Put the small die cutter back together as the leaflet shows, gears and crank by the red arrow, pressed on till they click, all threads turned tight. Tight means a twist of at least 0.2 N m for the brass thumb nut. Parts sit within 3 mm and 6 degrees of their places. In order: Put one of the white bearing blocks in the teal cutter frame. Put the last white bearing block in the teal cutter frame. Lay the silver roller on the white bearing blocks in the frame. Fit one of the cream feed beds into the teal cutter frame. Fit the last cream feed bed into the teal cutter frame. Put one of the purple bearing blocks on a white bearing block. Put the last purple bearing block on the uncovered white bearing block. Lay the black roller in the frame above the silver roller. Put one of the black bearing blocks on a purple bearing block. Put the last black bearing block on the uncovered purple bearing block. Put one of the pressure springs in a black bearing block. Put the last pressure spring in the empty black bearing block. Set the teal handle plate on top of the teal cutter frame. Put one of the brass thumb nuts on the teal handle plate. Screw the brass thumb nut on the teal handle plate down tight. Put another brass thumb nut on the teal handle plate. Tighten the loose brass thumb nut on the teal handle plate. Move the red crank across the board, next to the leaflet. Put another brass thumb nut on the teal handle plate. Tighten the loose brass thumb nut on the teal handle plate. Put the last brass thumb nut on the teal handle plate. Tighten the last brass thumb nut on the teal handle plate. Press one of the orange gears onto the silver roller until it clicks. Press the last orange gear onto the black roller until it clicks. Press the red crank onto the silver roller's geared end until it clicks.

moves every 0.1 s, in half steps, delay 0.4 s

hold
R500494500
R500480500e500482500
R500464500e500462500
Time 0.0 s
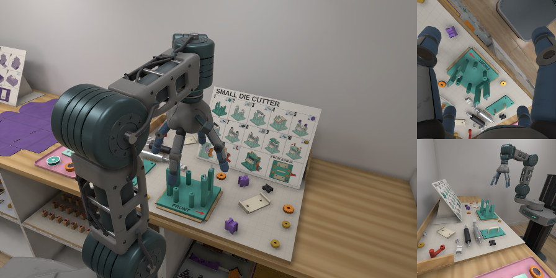C531 R492609399500600500406500534160t500407658i593500658m500593658r407500658e466553335

R500456500e501452502
R500462500e500462500
R500476500e500478500
hold
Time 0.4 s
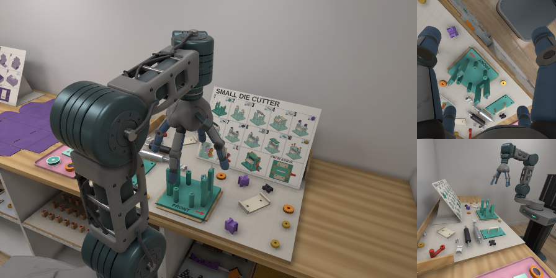C531 R492606399500600500406500534160t500407658i593500658m500593658r407500658e466552335

hold
R500502500
B499500497
B496500488
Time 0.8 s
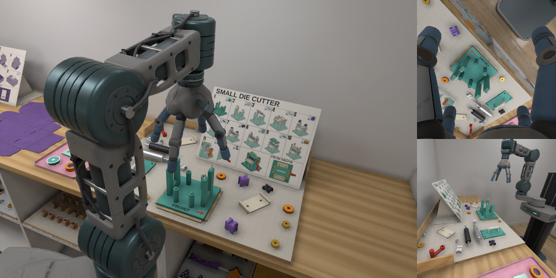C531 R492600399500600500406500534160t500407658i593500658m500593658r407500658e466544335

B492500475
B488500463
B485501452
R502500499 B482501443
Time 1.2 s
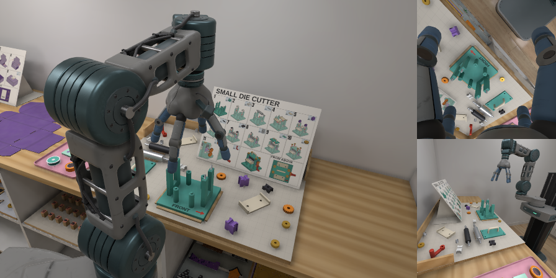C531 R492600398500600500406500534160t500407658i593500658m500593658r407500658e467544335

B479501436
B477502430
B476502425
R500500497 B475502424
